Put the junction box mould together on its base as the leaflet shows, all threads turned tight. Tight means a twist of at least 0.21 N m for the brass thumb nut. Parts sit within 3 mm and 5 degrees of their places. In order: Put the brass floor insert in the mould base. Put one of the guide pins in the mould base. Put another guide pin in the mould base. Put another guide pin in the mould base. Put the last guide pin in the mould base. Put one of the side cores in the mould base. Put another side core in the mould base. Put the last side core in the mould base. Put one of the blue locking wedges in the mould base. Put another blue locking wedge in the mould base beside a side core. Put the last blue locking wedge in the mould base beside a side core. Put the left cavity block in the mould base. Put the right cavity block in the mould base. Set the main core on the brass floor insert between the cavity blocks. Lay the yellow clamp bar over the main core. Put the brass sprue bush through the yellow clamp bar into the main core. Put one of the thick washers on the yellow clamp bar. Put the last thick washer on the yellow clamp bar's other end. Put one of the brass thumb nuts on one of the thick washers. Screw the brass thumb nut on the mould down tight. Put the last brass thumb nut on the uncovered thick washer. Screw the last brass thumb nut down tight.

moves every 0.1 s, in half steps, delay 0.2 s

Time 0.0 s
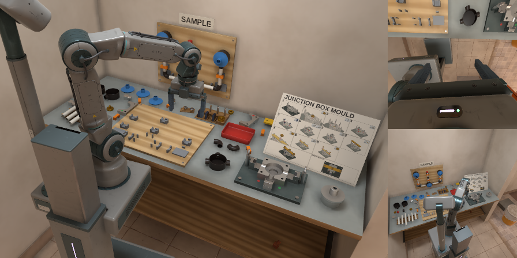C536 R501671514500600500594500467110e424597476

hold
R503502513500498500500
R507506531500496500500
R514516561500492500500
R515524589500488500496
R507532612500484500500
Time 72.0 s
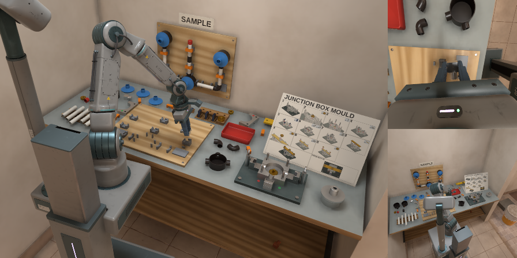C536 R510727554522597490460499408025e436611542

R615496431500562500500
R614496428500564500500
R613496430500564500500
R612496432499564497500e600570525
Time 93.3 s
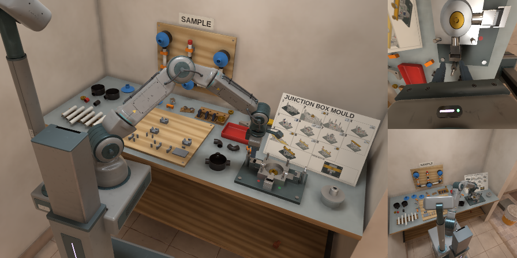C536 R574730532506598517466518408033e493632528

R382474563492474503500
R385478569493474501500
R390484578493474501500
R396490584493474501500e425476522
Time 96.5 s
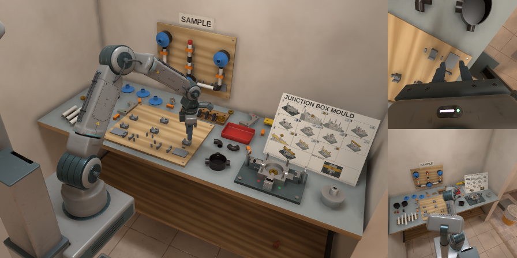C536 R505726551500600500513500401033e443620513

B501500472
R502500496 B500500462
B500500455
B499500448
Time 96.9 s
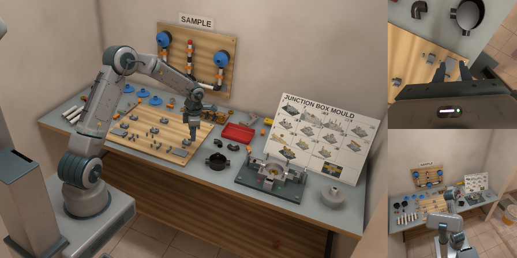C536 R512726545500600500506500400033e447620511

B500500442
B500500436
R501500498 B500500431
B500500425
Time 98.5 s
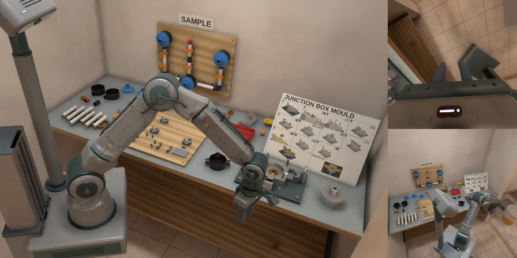C536 R553726429500600500427500431033e485620456

B500500428
B500500433
B500500440
R501500503 B500500447
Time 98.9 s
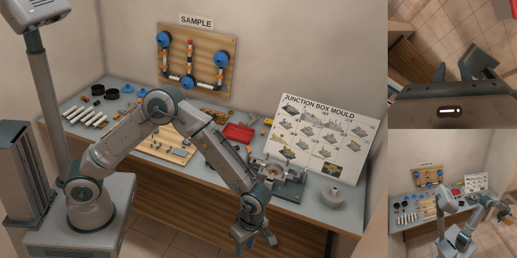C536 R547726399500600500415500448033e486620440

B500500455
B500500462
B500500470
R500500500500498500500 B500500478
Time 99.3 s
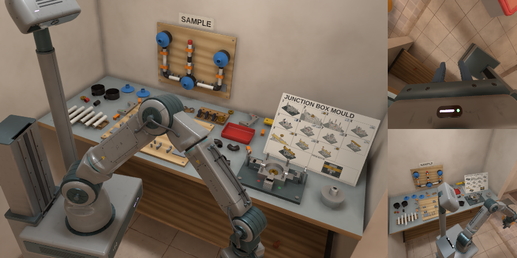C536 R541726383500600500409500458033e486620432

B500500487
R501498503 B500500496
B502500505
B505500513
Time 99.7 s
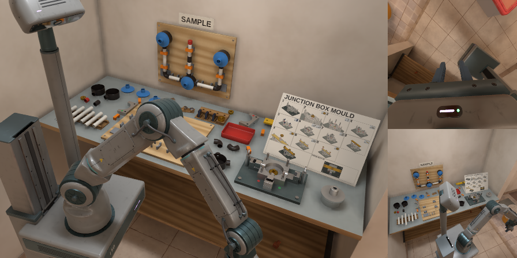C536 R538726375500600500407500463033e485620426

B509500522
R502502501 B512500531
B516501538
R501500503 B519501546
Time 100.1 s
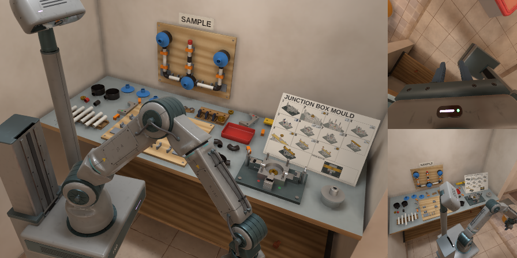C536 R542726380500600500409500459033e487620428

B522501551
R502500501 B525501557
B527502564
B530502570
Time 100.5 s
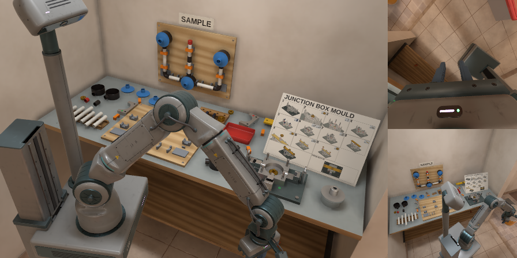C536 R557726397500600500415500448033e495620436

R501500503 B532502575
R499500502 B534502578
B535503583
B537503587
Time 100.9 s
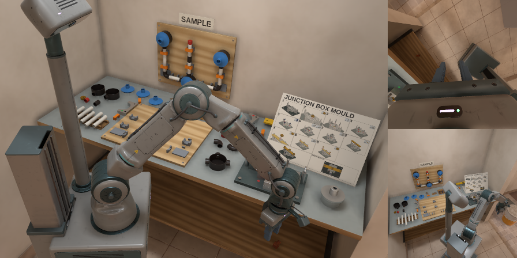C536 R575726425500600500426500432033e506620451

B538503589
B539503589
B539504591
B539504591
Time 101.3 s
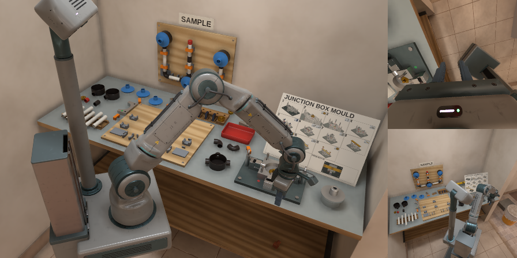C536 R591726468500600500448500415033e518620477

R499500502 B538504590
B538504587
B537504585
B536503582
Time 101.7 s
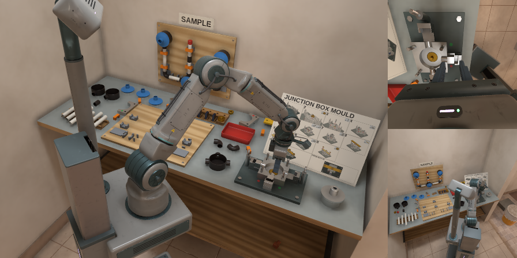C536 R593726512500600500471500404033e521620501

B534503578
B533503574
B531503571
R500500500 B528503564
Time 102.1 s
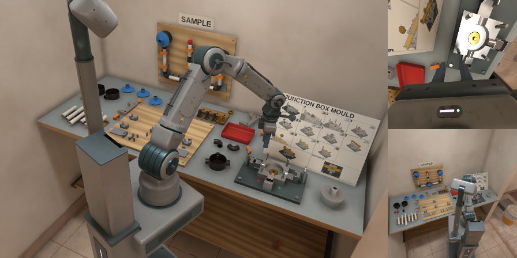C536 R587726549500600500493500400033e518620523

B525502558
B522502551
R501498498 B520502545
B517502539
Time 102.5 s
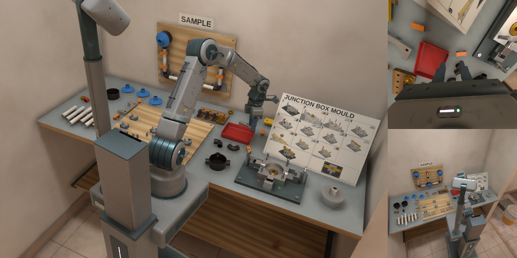C536 R577726576500600500510500401033e513620539

B514501532
R501500498 B510501523
B506501516
R504500497 B502501509
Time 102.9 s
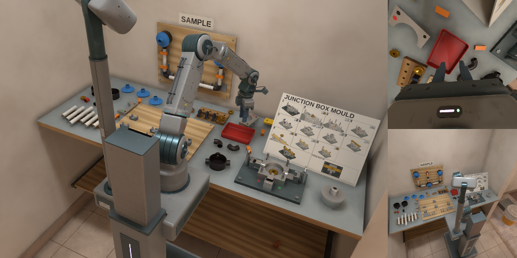C536 R569726590500600500520500402033e510620547

hold
hold
hold
R484498510498492499500 B500500500
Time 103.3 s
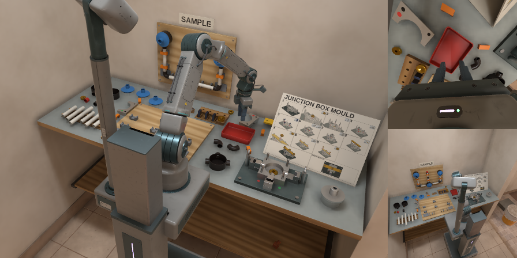C536 R569726591500600500521500402033e510620548

R463496519499480497500
R435492534498466495500
R414490545497454492500
R396488554498446490500
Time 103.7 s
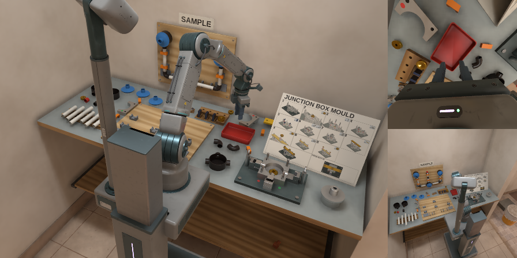C536 R562725595502600499533499405033e506618548

R387488561498442490500
R386486563501440489500
R386488563501438489500
R386490565503438490500
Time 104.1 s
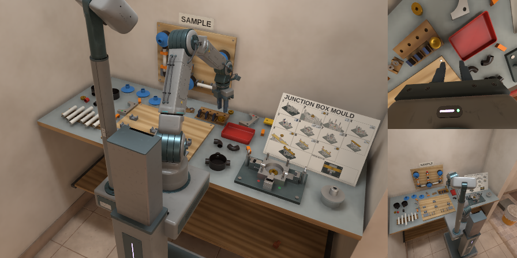C536 R541723607509600500566494425033e494616547

R386492567503438490500
R388496573505440491500
R391500576505440491500
R392506582506440492500
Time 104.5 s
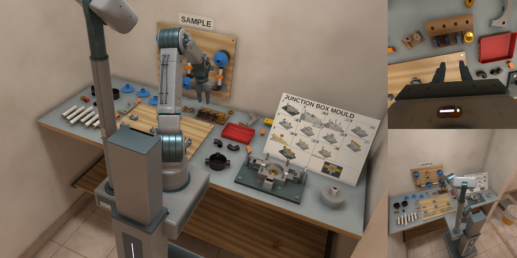C536 R518721621515599508591489459033e485616547

R397512586508442493503
R405522593507444495500
R414532597507446495500e476552551
R424542603509448496500
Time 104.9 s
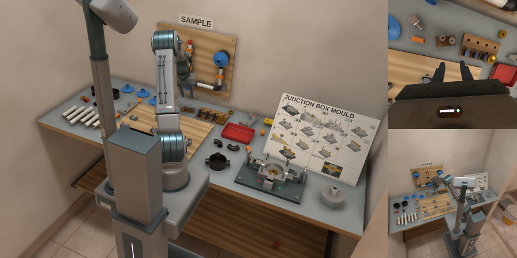C536 R498723639515597518599485498036e480621553

R431548604508452497503
R442552599508458497500
R455554587507466499500
R471548561504478500500
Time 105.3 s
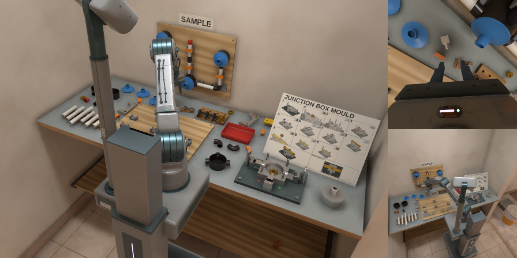C536 R485731657511596526595482527039e478631562

R488538537504488500500
R499522515
hold
hold
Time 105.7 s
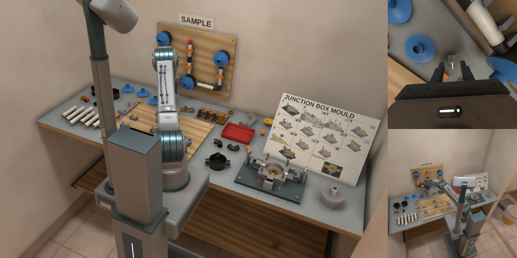C536 R480740668508595531590480540039e478646572

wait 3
R502500501
R502504501
R502510501500502500500
R502512501
